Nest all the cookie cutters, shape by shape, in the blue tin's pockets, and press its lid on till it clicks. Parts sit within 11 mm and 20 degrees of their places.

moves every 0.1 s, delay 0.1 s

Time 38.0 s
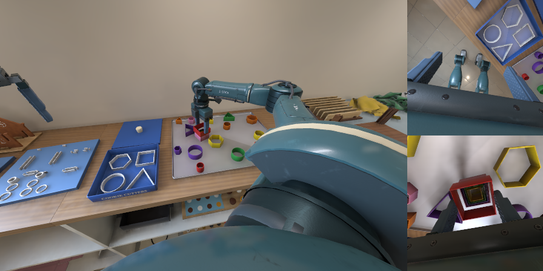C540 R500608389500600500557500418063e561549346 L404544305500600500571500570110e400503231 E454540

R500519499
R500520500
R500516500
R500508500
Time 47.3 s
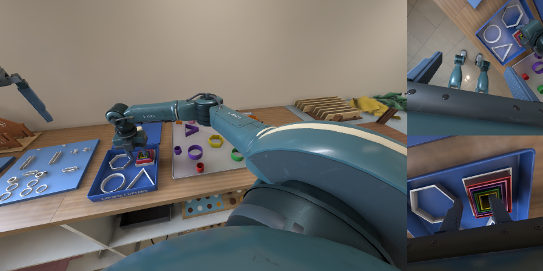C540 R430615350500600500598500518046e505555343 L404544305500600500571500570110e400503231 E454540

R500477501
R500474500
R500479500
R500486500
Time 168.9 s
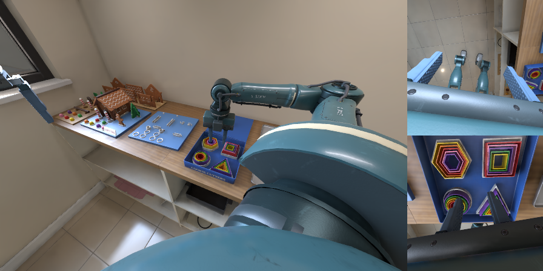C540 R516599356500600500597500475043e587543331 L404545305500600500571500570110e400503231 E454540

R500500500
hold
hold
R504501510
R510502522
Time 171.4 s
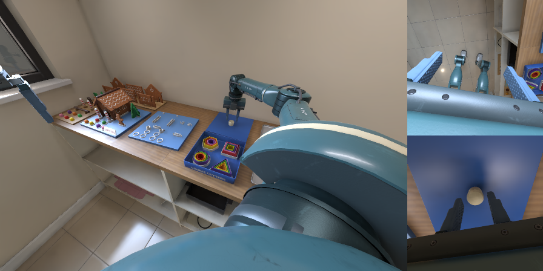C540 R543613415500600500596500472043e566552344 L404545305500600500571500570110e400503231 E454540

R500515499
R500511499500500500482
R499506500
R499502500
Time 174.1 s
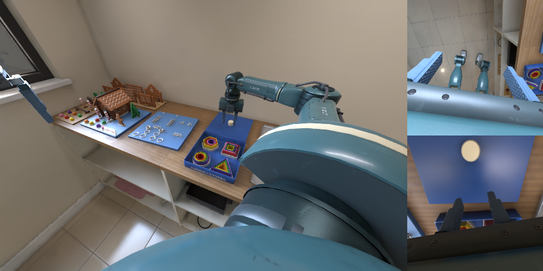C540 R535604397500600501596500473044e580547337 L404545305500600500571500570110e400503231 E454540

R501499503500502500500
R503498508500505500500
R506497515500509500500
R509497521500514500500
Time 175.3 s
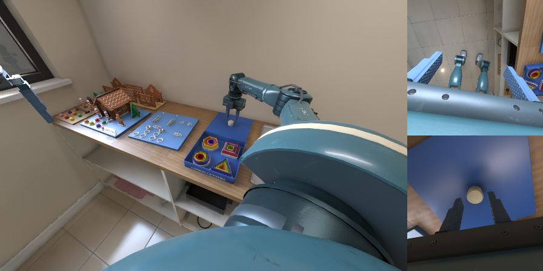C540 R542610414500600500579500438044e567551343 L404545305500600500571500570110e400503231 E454540

hold
R500502500
R499506500
R499511500
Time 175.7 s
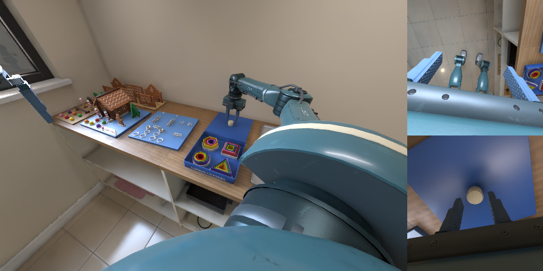C540 R542611414500600500579500438044e567552343 L404545305500600500571500570110e400503231 E454540

R500516499
R500517499
R500514500
R500509500500500500481
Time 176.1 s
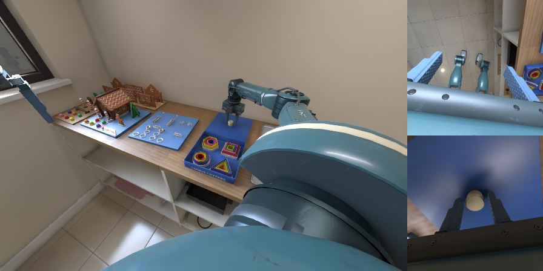C540 R542618414500600500579500438044e566554343 L404545305500600500571500570110e400503231 E454540

R500504500
R500501500
R500501500
hold
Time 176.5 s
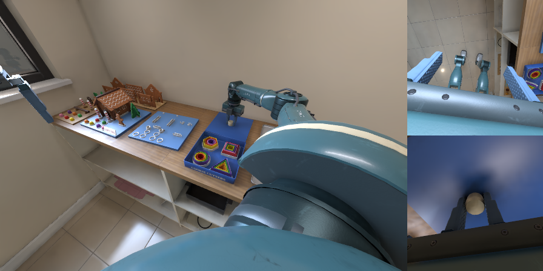C540 R542619414500600500579500438030e566554343 L404545305500600500571500570110e400503231 E454540

hold
hold
R500501500500500500490
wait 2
R500490500
R500478499
R498466496
R495462489
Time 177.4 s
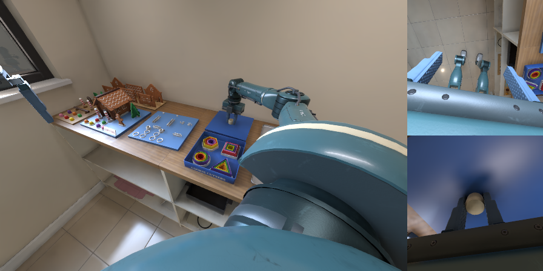C540 R542613413500600500579500438030e568551343 L404545305500600500571500570110e400503230 E454540

R488475474500499500500
R483493460
R481500453
R481500452499499501500
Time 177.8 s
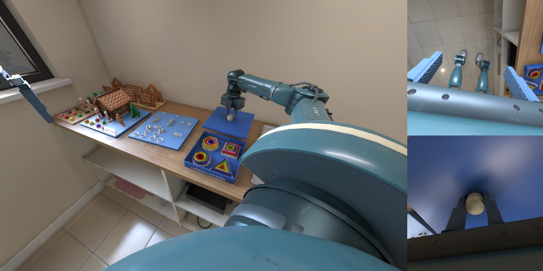C540 R536604400501600501579500439030e579547337 L404545305500600500571500570110e400503231 E454540

R480501452
R480501452499499500500
R480501452499499500500
R480501453
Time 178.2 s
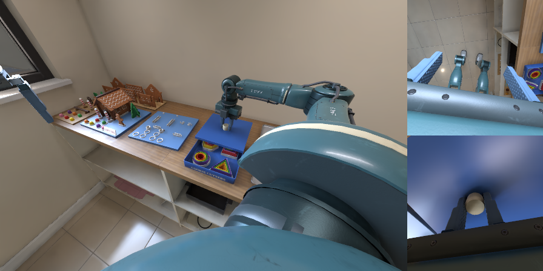C540 R527604380501600501580500440030e586544332 L404545305500600500571500570110e400503231 E454540

R480500453499499501500
R481500455
R484501464499499500500
R489501476
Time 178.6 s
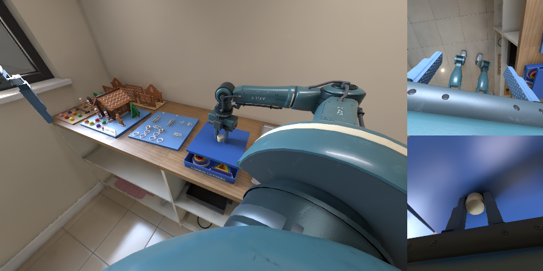C540 R519604360500600501581500441030e587544331 L404545305500600500571500570110e400503231 E454540

R494500488
hold
hold
hold
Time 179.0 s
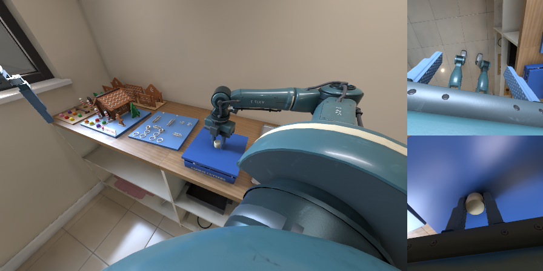C540 R516605356500600500581500442030e587544331 L404545305500600500571500570110e400503231 E454540

hold
hold
R499500500
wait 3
R500504500
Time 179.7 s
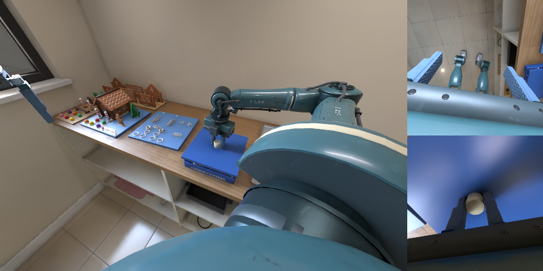C540 R516605356500600500581500442030e586544331 L404545305500600500571500570110e400503231 E454540

R500509500
R500510499
R501509499
R500508500
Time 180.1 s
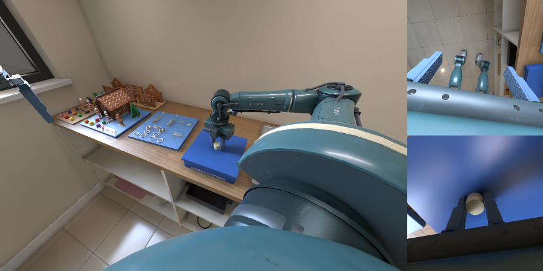C540 R516609356500600500581500442030e586545332 L404545305500600500571500570110e400503231 E454540

R500508500
R500505500
hold
hold
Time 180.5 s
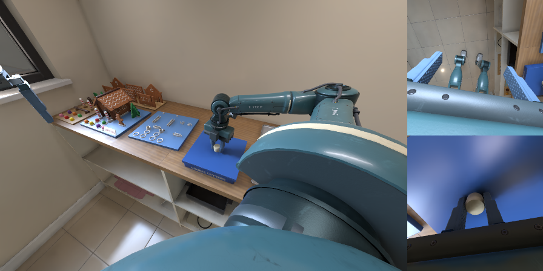C540 R516611356500600500581500442030e586545332 L404545305500600501571500570110e400503231 E454540

R500505500
R500508500
R500512500
R500515500
R500517500
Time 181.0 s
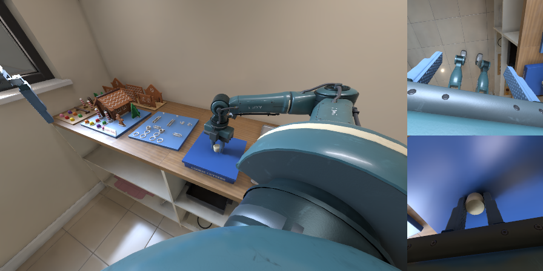C540 R516611357500600501581500442030e586545333 L404545305500600501571499570110e400503231 E454540

R500518500
R500518500499500500500
hold
hold
R500512500
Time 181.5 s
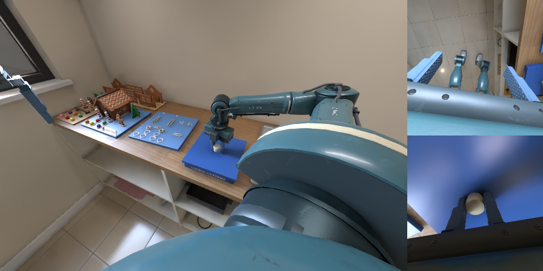C540 R516612357500600501581501441030e586545333 L404545305500600501571499570110e400503232 E454540

R500507500
R499502500
R499498500
R499497500
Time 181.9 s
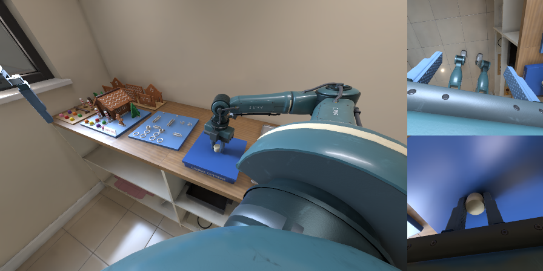C540 R516611356500600501581501441030e586545331 L404545305500600500571500570110e400503230 E454540

hold
hold
R500498500
R500500500500500500514
hold
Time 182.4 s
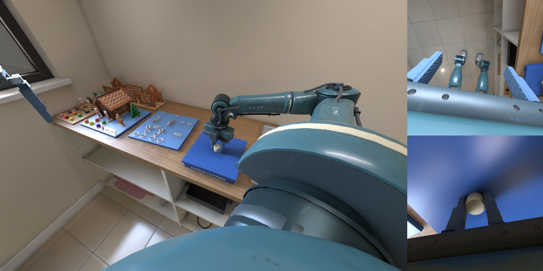C540 R516611356500600501581501441035e586545332 L404545305500600500571500570110e400503231 E454540

hold
hold
R500499500
R500490500
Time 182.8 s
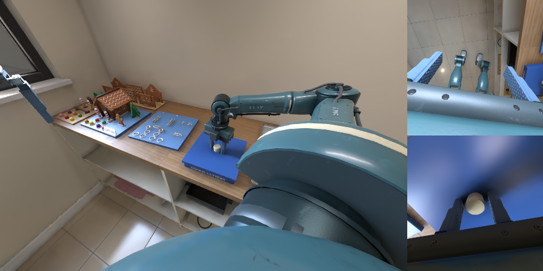C540 R516611356500600501581501441044e586545332 L404545305500600500571500570110e400503231 E454540

R500478500
R500466500
R500459500
R500464500
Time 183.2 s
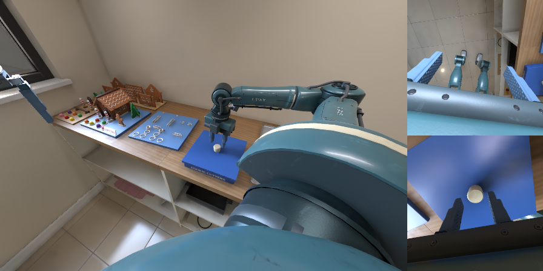C540 R516597356500600501581501441044e587543331 L404545305500600500571500570110e400503231 E454540

R500475500
R500487500
hold
R499500501
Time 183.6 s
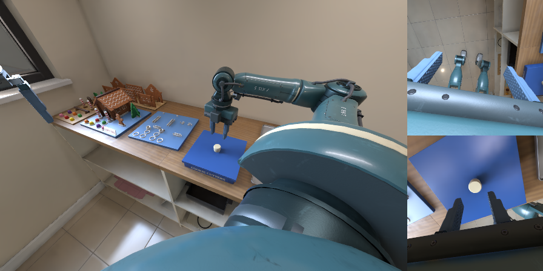C540 R516590356500600501581501441044e587543331 L404545305500600500571500570110e400503231 E454540

hold
R500500500
hold
hold
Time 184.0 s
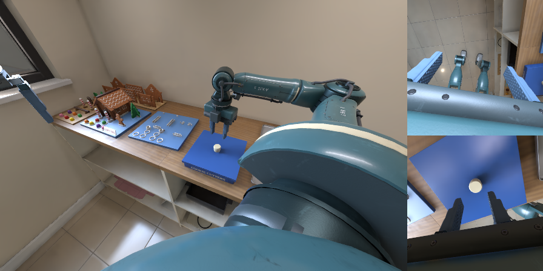C540 R516590356500600500581501441044e587543331 L404545305500600500571500570110e400503231 E454540

hold
hold
hold
hold
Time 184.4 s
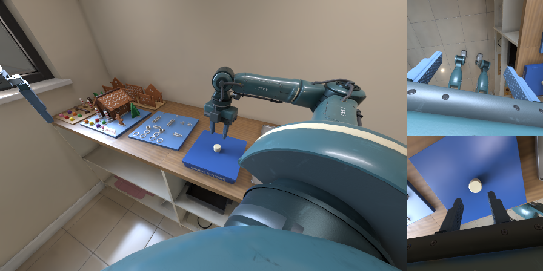C540 R516590356500600500581501441044e587543331 L404545305500600500571500570110e400503231 E454540

hold
hold
hold
hold
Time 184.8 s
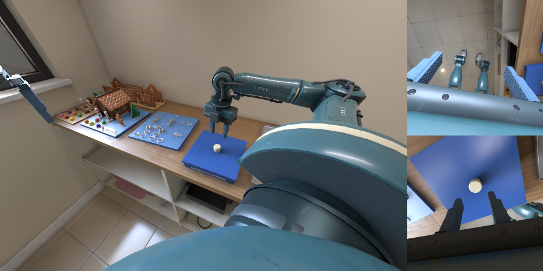C540 R516590356500600500581501441044e587543331 L404545305500600500571500570110e400503231 E454540

done
